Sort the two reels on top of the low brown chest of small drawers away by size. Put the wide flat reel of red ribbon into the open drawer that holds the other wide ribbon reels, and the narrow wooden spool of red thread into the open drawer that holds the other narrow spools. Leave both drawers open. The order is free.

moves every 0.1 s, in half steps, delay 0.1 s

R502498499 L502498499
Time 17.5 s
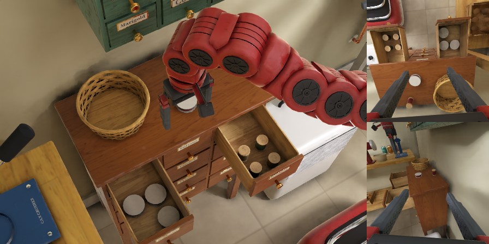C562 R607733462408529474479520596080e700712439 L505732375500600500413500450080e550669357

L504504503502498504500
L505512511505498506496
L508530527512494512500e509544449
L514550544519490517497e515566433
L520570566526486523500e520592431
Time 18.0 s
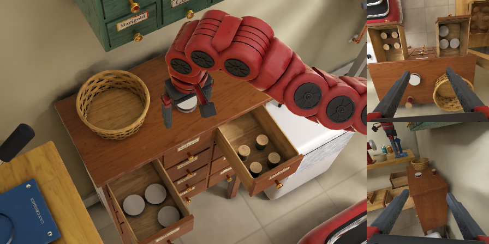C562 R607733462408529474479520596080e700712439 L505734377497600502414498449076e551672355

Re496500502 L523582591535484528500e537606447
L523580611539484530500e549606468
L518572627543484530496e555600490
L514564633542484529500e554586512
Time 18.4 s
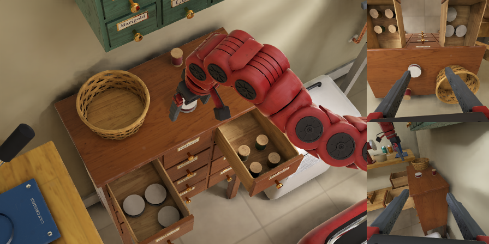C562 R607733462408529474479520596080e700712439 L507745388483598514419494442073e555686346

L509558635541484527500
L504548640540484528500
L500542640539486526495
L497534634536488525500
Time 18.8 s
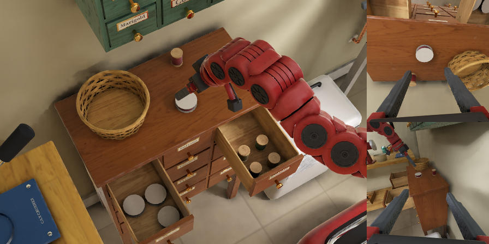C562 R607733462408529474479520596080e700712439 L508755409468589531425495434069e563698350

L495526626533490522500
L497516605526492518500
L497510579520494515500
L500504551
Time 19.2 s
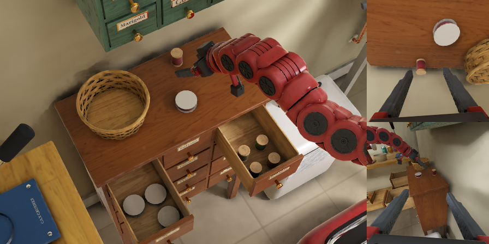C562 R607733462408529474479520596080e700712439 L507761429456579543429499430064e569706360

L501502526507498506497
L500500509504498503497
hold
hold
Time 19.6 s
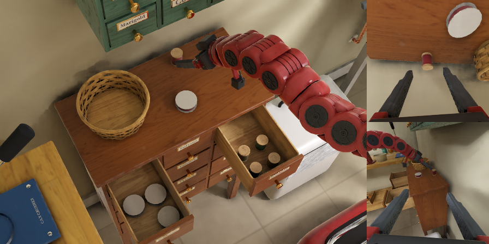C562 R608733462408529474479520596080e700712439 L507762435452575547430500428064e571708364

L502496499500500500497
L502498499
hold
hold
